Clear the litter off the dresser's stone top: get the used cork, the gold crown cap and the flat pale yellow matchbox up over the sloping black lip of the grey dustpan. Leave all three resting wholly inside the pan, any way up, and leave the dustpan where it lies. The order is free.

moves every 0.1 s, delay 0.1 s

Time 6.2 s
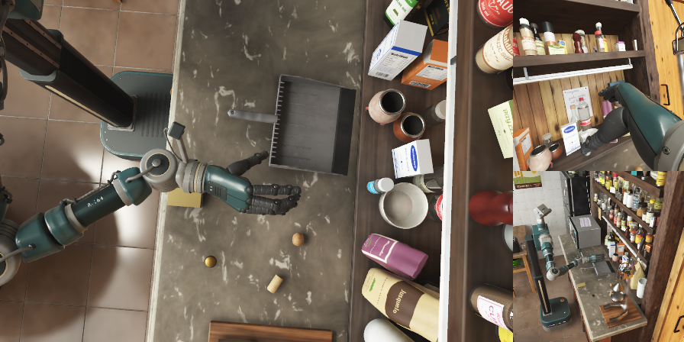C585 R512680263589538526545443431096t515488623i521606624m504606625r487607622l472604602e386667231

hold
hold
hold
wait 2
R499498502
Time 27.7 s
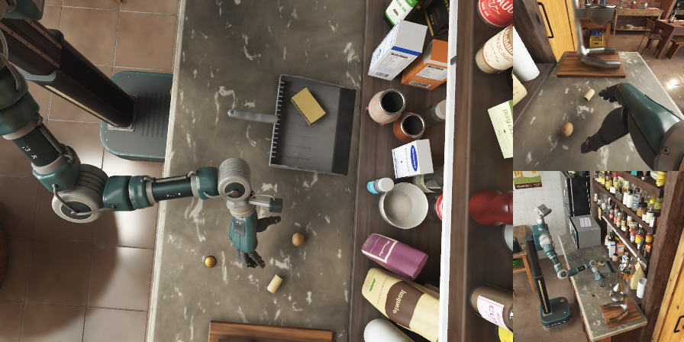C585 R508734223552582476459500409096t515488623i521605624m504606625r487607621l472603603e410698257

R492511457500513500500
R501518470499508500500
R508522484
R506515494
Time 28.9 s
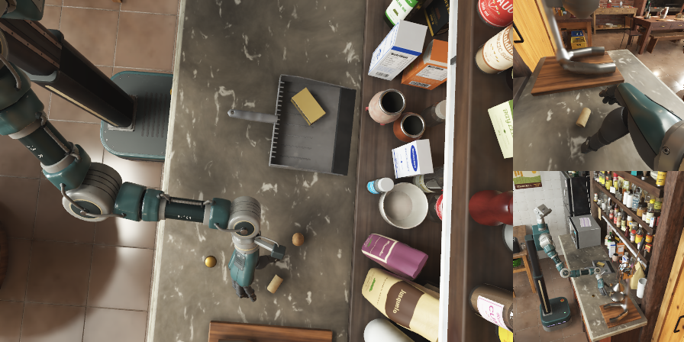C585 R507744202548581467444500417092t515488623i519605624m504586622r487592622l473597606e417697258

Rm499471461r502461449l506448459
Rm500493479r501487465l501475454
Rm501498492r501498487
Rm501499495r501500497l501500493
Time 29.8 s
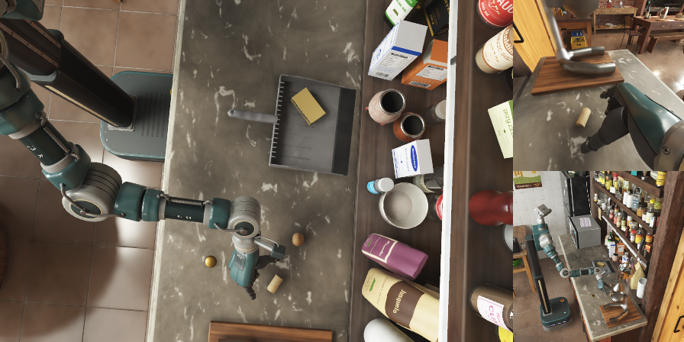C585 R507743203548581467444500417070t515488623i516603625m506544574r490540567l479539559e417697258

hold
Rl500501500
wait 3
R509506491t500504501i499499500
R518514483t500511501i499493501
R517519487t500515501i499489501
R510519494t500513500i500492499
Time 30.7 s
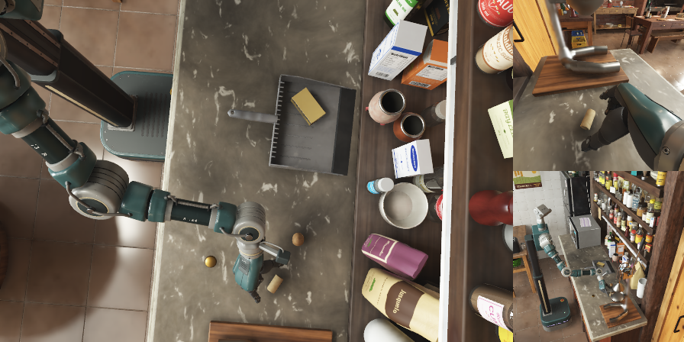C585 R511748198548582467444500417058t515496624i515596627m506544574r490540567l479539559e426694260

R503511499t500504500
R499502500t500502500i500501499
Rt500508500i500496501m500500499r500500499
Rt500502500i500496500m501500500
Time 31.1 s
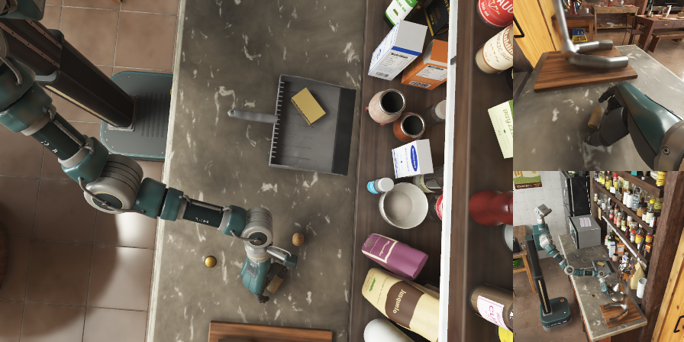C585 R513752196548582467444500417048t515504624i515591625m506544574r490540567l479539559e428694262

Rt500502500i500496500m500500499
Rt500507500i500491500m500500498r500501498l500500498
Rt500501500i500499500m499500500r500501500l500499500
R499498502t500498500i500502500m500500501r500500501l500500501
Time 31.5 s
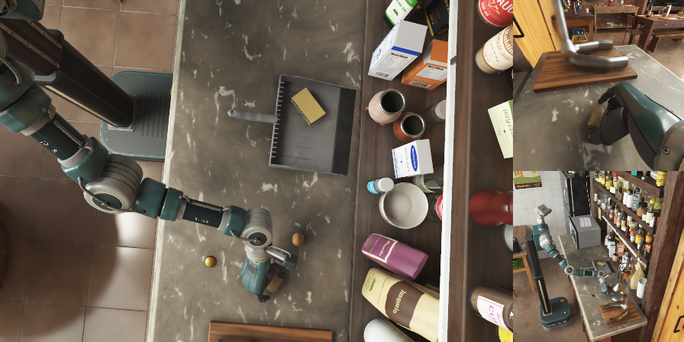C585 R513752196548582467444500417039t515510625i515584626m506544573r490540565l479539559e428694262

hold
Rt500497500
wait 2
Rt500504500i500496500
hold
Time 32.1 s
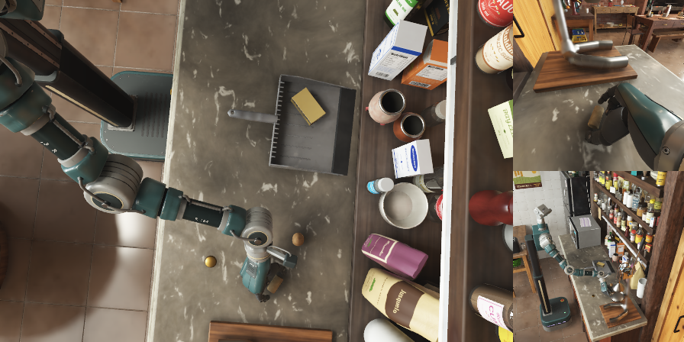C585 R513752196548582467444500417042t515508625i515586626m506544574r490540566l478539560e428694262

Rt500504500
Rt500504500i500496500
Ri500496500
Rt500503500i500495500
Rt500503500i500495500
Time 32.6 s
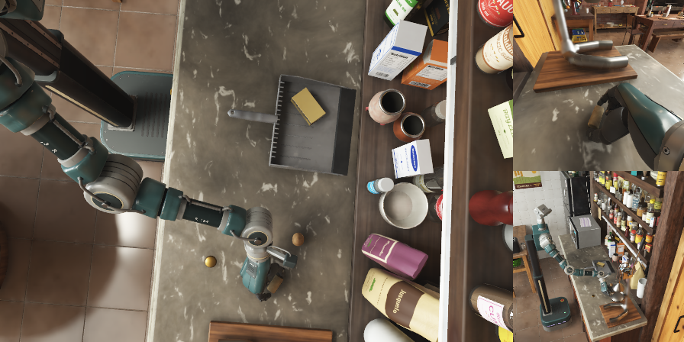C585 R513752196548582467444500417033t515513625i515580626m506544574r490540566l478539560e428694262

Rt500504500i500494500
Rt500504500i500494500
Rt500504500i500494500
Rt500502499i500496499
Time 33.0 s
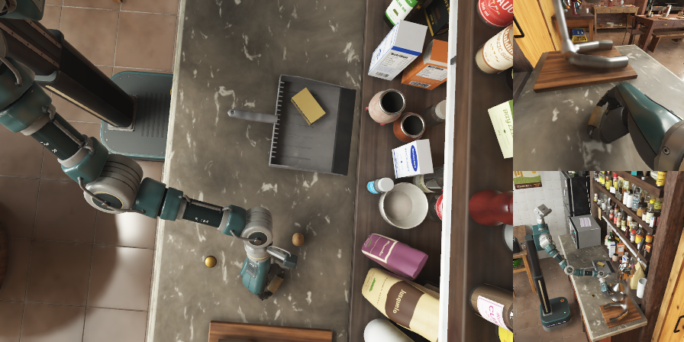C585 R513752196548582467444500417027t515517625i515573626m506544574r490540566l478539560e428694262

Rt501508499i501492498m500500499r500500498l500500498
Rt501514498i502487497m500500497r500500497l501500497
Rt501516497i502486497r500500497
R499489503500499500500t501516497i502486497m500500497r500500497l501501497
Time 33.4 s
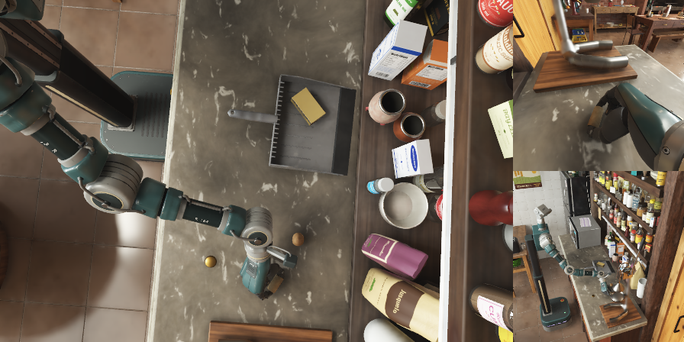C585 R513752196548582467444500417025t515518624i515572625m506544572r490540564l479539558e428694262

R500472506500497500500i501485497m500500497r500500497e490496489
R504466517500496500500m500500497r500500497l500500498e489497490
R510476534500494500500m500500497r500500497l500500498e495503499
R516487547500493500500e501507508
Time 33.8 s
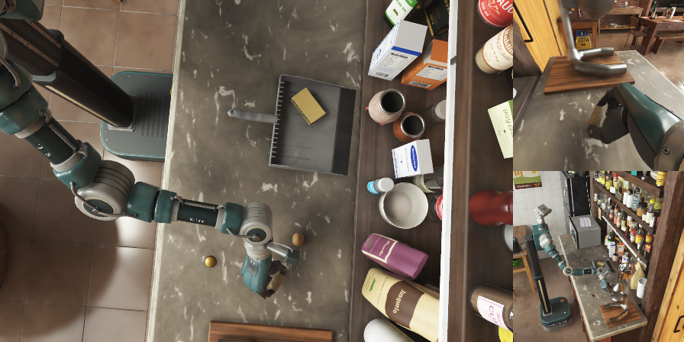C585 R515742202549582469447500415024t515518624i515572625m506544568r490540561l479540555e424693259

R518493551500493500500m500500497r500501497l500501498
R517496551500493499500
R516497551500492499500m500500497l500501498
R516497550500492500500m500501498r500501499
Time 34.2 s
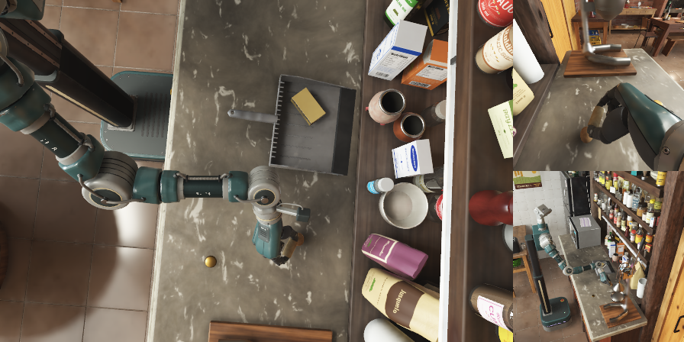C585 R523740224553581475457500410024t515518624i515572625m506544565r490541557l478541552e425697264

R517496550500493500500e512503516
R517496551500493500500
R517496550500493500500r499501499
R517496551501493500500
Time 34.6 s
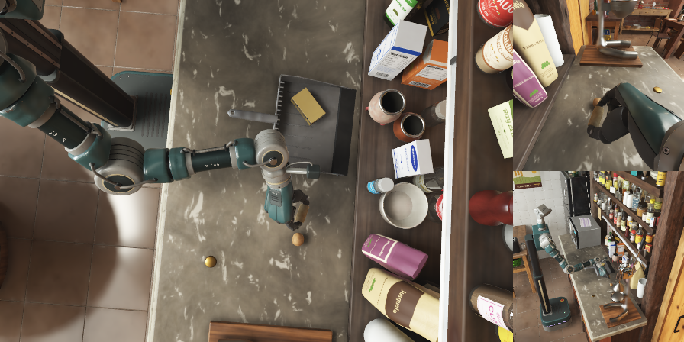C585 R533738248555582482469500405025t515518624i515572625m506545563r490542557l478541551e431700274

R517496551500492500500
R517496550500492499500e515499520
R516497550500493499500e516498520
R516497550500493500500e516497523
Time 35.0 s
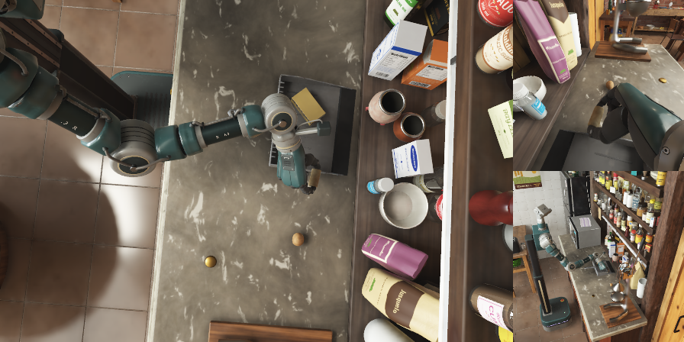C585 R541737270557581488479500402025t515518624i515572625m506545563r490542556l478541551e437700283

R516500550500493500500e516497526
R514510542500494500500e514497524
R509526529500496500500
R504532515
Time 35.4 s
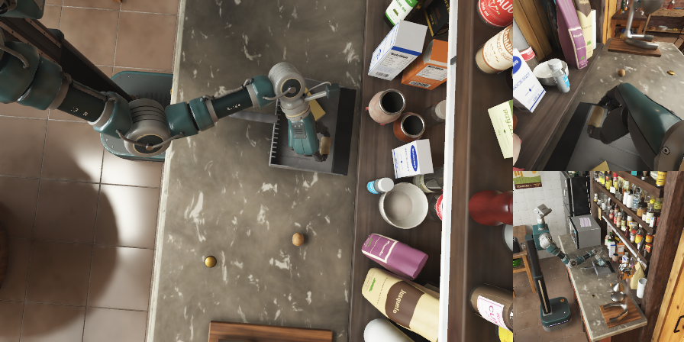C585 R547741287557582492487500401025t515518624i515572625m506545563r490542556l478541551e442699291

R500528506
R499517502
hold
R499500501t500514498m500500499r500501499
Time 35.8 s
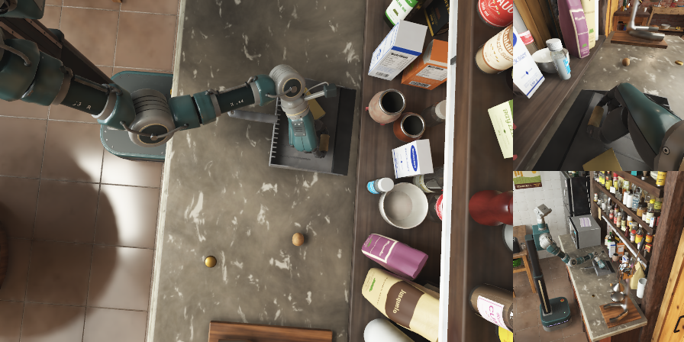C585 R548751289557582493488500401025t515518624i515572625m506545563r490542556l478541551e444700297

hold
hold
Rt500508499i501492499
R499498501t501501500i500501500m500500501r500499500
R498497501t501500500i500501500
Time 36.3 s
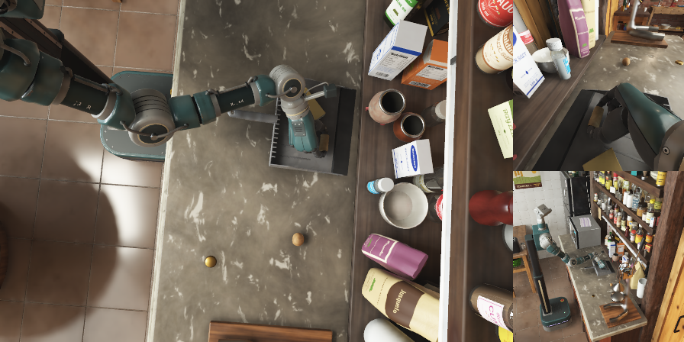C585 R548751289557582493488500401025t514518624i515572625m506545562r490543556l478542551e444700297

R498497500t500499500i500502500
R499497500t500498500i500501500
R499493501t500497500i500502500
R499479501t500492500i500509500m500499504r500499502l500499503
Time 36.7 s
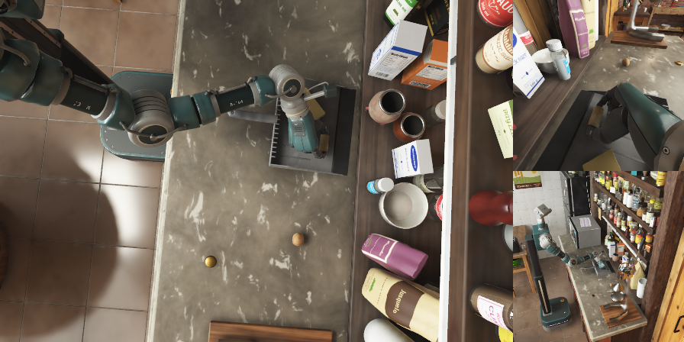C585 R548750289557582493488500401028t515516625i514575626m506545563r490542556l478542551e443700296

R499465501t500494500m500500506r500499506
R499460501t500497500m500500506r500499505l501498504
R499464501m500500506l501499504e504494491
R499478501m500499505r500500502l500500503
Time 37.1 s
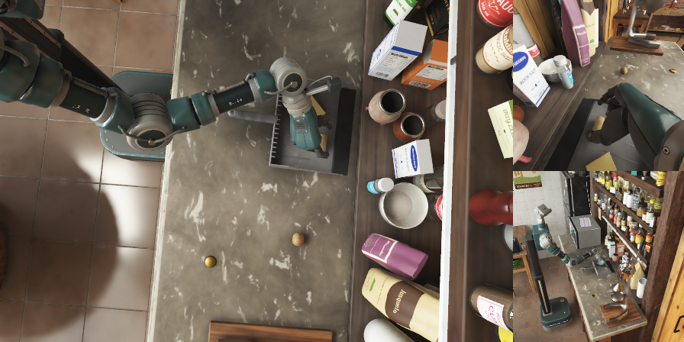C585 R548738289557582493488500401039t515510625i514583626m506544569r490541561l478540554e443699294

Rr500500502l500500503
Rr500500502
Rr500500502
Rr500500502l501500501
Rt500498500i500503500
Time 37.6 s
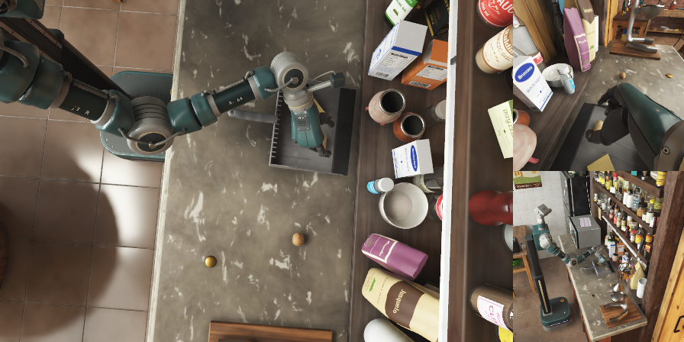C585 R548732289557582493488500401038t515510625i514583626m506543574r490541565l478539559e444698292

R499499501t500491501i500511501
Rt500483500i501517499
Rt500482498i501517497r500500501
Rt500488498
Rt500494498i500505499
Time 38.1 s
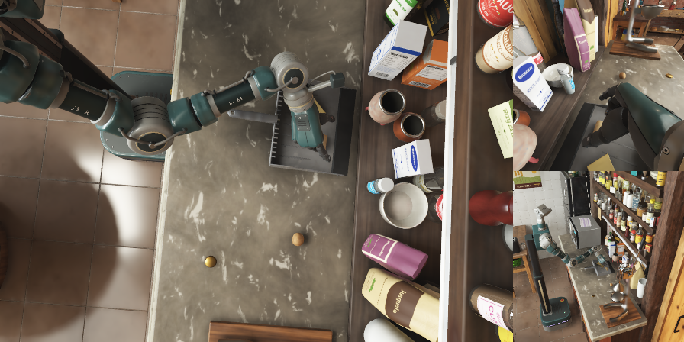C585 R548732289557582493488500401066t515492624i515603624m506543574r490541566l479539559e444698292

hold
hold
hold
R486500489500501501500t500506502i500498501
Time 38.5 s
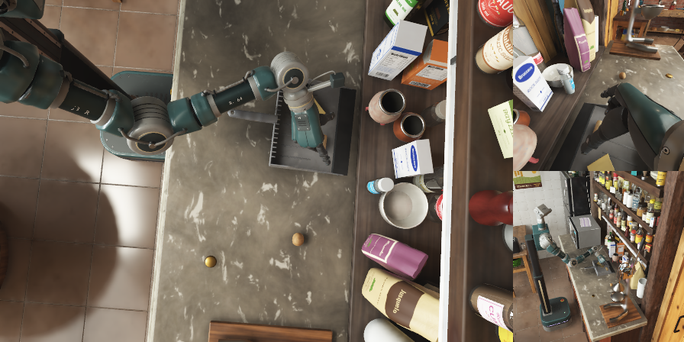C585 R548732289557582493488500401072t515488623i515606624m506543574r490541566l479539559e444698292

R472502476500501502500t500512502i500492502
R463503468501502503500t500514501i500489501
R461503467501502503500i500488500
R462503467500502503500i500489493e470506470
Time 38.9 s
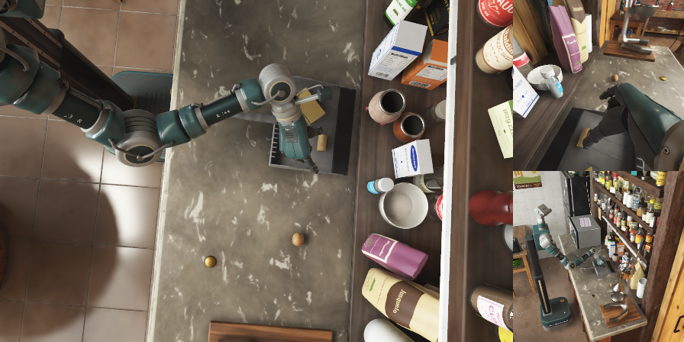C585 R538733280555583493486500401057t514498624i515597626m506543574r490541566l479539559e435702284

R462504467500502503500i500488485e469503470
R462503467501502503500t500500497i501488484e468501472
R461503467501502504500t500505493i501490490e467500473
R461503467500502504500t501511485i501491496e467497474
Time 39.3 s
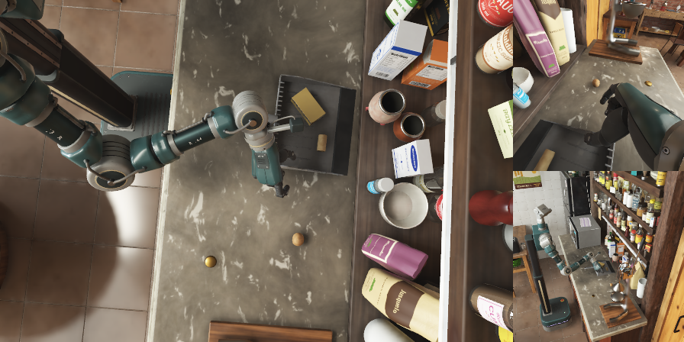C585 R521735265551586492484501401042t515504624i516580611m506543574r490541566l479539559e421704272

R462504467500502503500t501510484i501497499e467495475
R462503467500502503500t501509489i501497500
R462503467500502504500t500507497i500499500
R462503467501502504500t499501500i500495499r500500499
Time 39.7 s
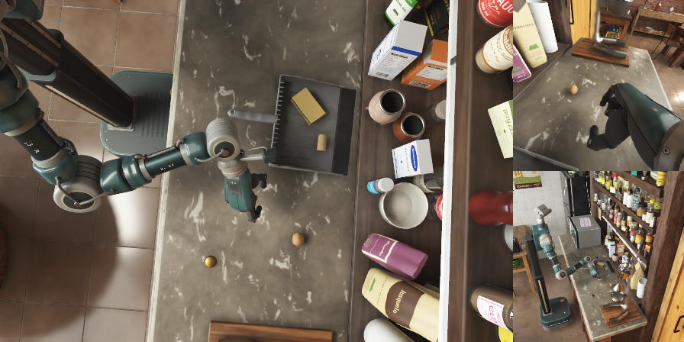C585 R504736250547588491481501402026t516517608i517572608m506543574r490541566l479539559e406702261

R462503467501502503500t500500499i500499500r500499500e465485477
R461503467500502503500t501503499e465482477
R461503466500502503500t500503499i500498500e466480480
R462503467500502503500t500501500i500501500e467479483
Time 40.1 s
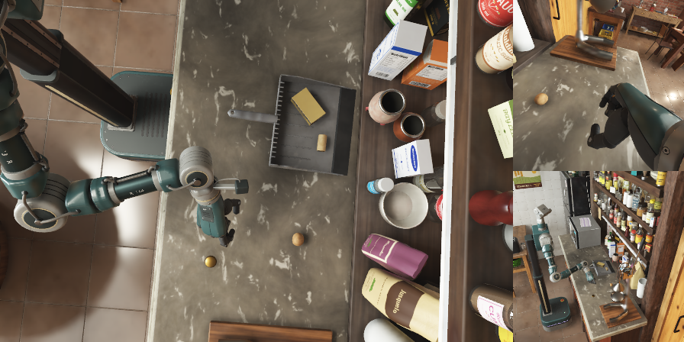C585 R485738234541591491478501402021t516521607i517570608m506543574r490540566l479539559e386694249

R462503467500502504500t501502500e468478484
R462505467501502504500t501502500e470479487
R466507468501502503500e474481490
R481514476500502502500e488492496
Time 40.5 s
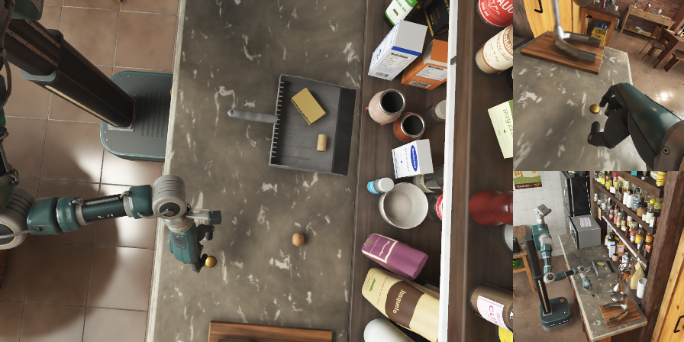C585 R470740221537592491476501403019t517523607i517571608m506543574r490540566l479539559e376687245

R496520485e502503502
R502515494
R501505499
hold
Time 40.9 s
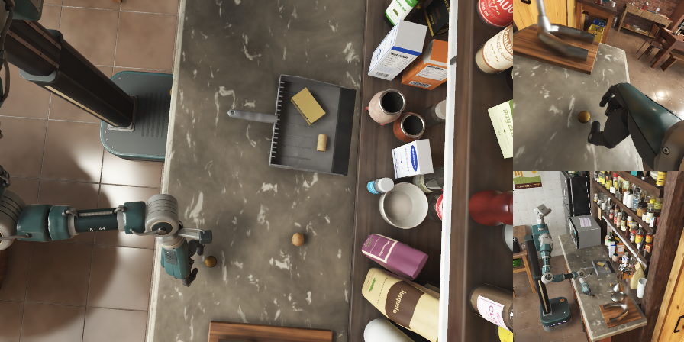C585 R466747213535593491474500403018t517524606i517571608m506543574r490540566l479539559e373686245

hold
hold
R500499501
R507502499t500505500i500495500
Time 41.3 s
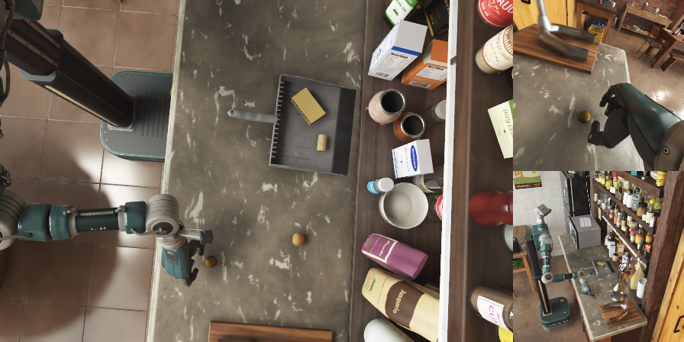C585 R466747213535593491474500403018t517524606i517571608m506543574r490540566l479539559e373686245

R518508496
R526514494i500495500
R528517493i500495500
R523517495t500501500i500495500
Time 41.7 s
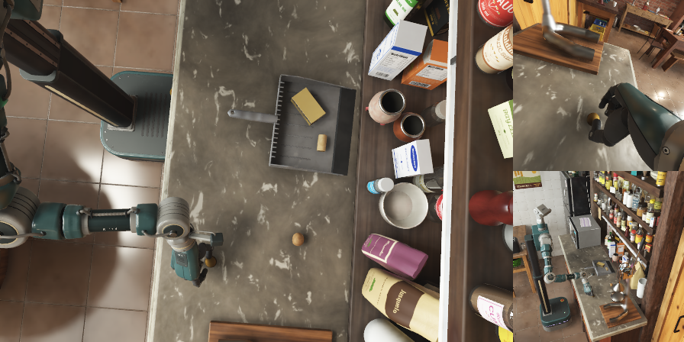C585 R473750211535593491474500403011t517528607i517566608m506543574r490540566l479539559e380690246

R514516497t500502500i500497500
R506512500t500503500
Rt500499500i500499500r500501500
R499500501t501502498i501496498m500500499r500501499l500500499
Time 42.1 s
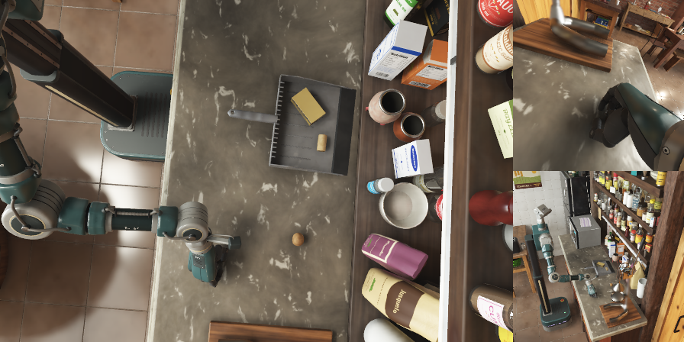C585 R480758209535593491474500403007t517531607i518562608m506543574r490540566l479539559e389694250

Rt501500500i500499500m500500501r500501500l500499500
Rt501504499i501497499m500500499r500500499l500500499
Rt500501501i500502501m500500501r500500501l500500501
hold
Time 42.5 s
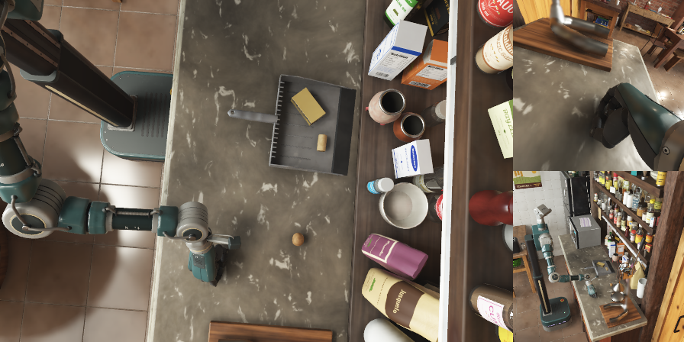C585 R480758208535593491474500403004t518533606i519559607m507543573r490540565l479539559e389694250

R499500501
hold
R499501501
R498501501
R491501503i499500500
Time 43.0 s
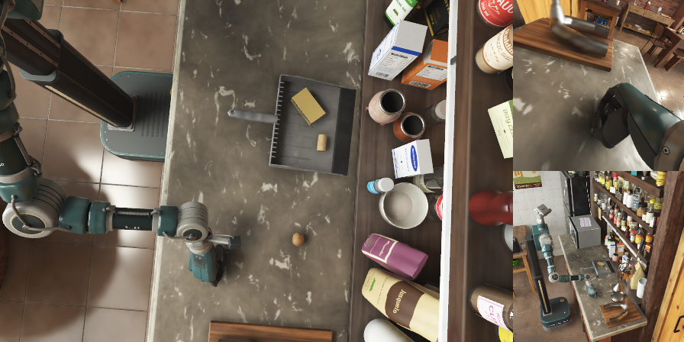C585 R480758208536593491474500403005t518533606i518561608m507543574r490541566l479539560e389695250

R483501504500499501500t499500500
R475501504
R470501504
R468501503
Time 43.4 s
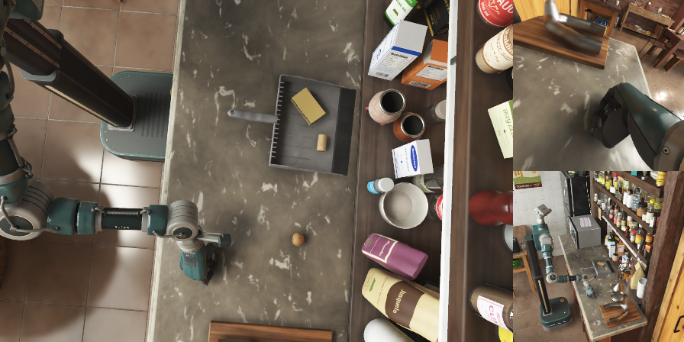C585 R473758210535593491475500403004t518533606i518561607m507543574r490541566l479539560e383693249

R468501503500500501500
R468501504
R468501504t499499501
R469501503500501501500i499501501
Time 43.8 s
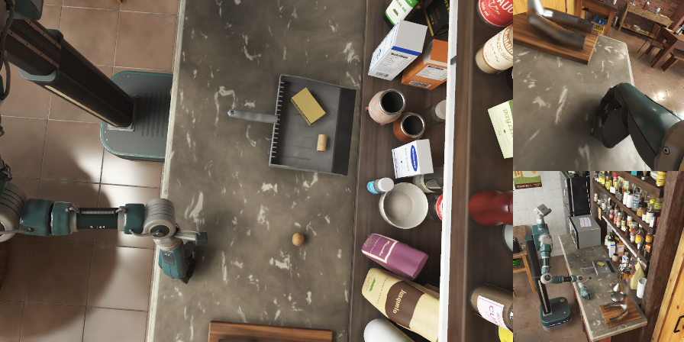C585 R460758211534593491475500403004t518533606i518561607m507543574r490541566l479539560e371690248

R470501503t498499501
R474501503500500501500
R480501503
R489501502
